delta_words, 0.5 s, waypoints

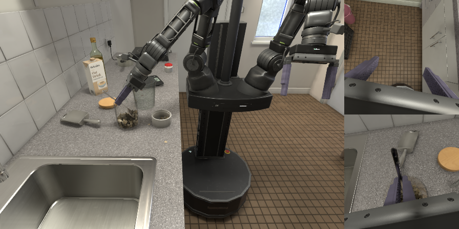R -225 384 719, -63 77 -10, -16 0 99, 8. L 416 262 543, -8 91 -41, -98 0 18, 110. Camera 506, 0 53 85, 100 0 0

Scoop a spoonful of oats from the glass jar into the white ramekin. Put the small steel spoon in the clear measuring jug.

R left 23 up 15 near 4 tipaway 3 tipright 16 close 8 L right 0
